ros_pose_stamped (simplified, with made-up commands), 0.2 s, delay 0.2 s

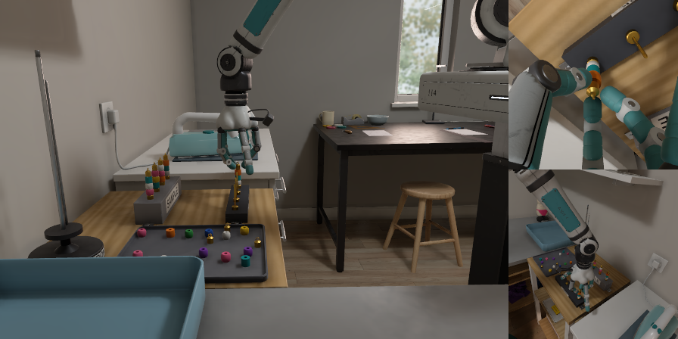R 536 -299 89, 0 0 -100, 99 -15 0, 15, tips 0 -16 146, 100 -33 139, 9 12 146, -10 12 147, -101 -33 139. Base. Camera 632 669 313, -14 -96 -24, -99 15 -2
pose: {position: {x: 0.5358, y: -0.2995, z: 0.0890}, orientation: {x: -0.760, y: -0.650, z: -0.002, w: 0.000}}
gripper: {position: 0.0151}
thumb: {thumb_x: 0.0000, thumb_y: -0.0159, thumb_z: 0.1462}
index: {index_x: 0.1005, index_y: -0.0328, index_z: 0.1390}
middle: {middle_x: 0.0088, middle_y: 0.0121, middle_z: 0.1460}
ring: {ring_x: -0.0097, ring_y: 0.0124, ring_z: 0.1466}
little: {little_x: -0.1005, little_y: -0.0328, little_z: 0.1395}
base: {forward: 0.0000, left: 0.0000, turn_left: 0.000}

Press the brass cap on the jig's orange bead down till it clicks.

pose: {position: {x: 0.5351, y: -0.3000, z: 0.0951}, orientation: {x: -0.760, y: -0.650, z: -0.002, w: 0.000}}
gripper: {position: 0.0170}
thumb: {thumb_x: 0.0000, thumb_y: -0.0170, thumb_z: 0.1462}
index: {index_x: 0.1127, index_y: -0.0368, index_z: 0.1296}
middle: {middle_x: 0.0095, middle_y: 0.0127, middle_z: 0.1461}
ring: {ring_x: -0.0099, ring_y: 0.0137, ring_z: 0.1465}
little: {little_x: -0.1128, little_y: -0.0371, little_z: 0.1285}
base: {forward: -0.0001, left: 0.0000, turn_left: 0.000}
